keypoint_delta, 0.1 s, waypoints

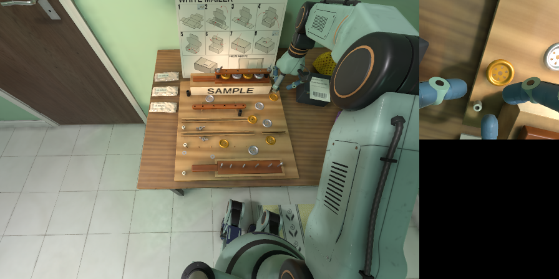R 284 546 479, -2 100 -9, -98 0 20, 37, tips 0 -33 136, 20 12 133, -20 12 132. Base. Camera 615, 0 91 41, 100 0 0

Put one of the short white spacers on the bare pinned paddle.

R500501503492500502506499498t500506497i498499500m502498500 B500500500
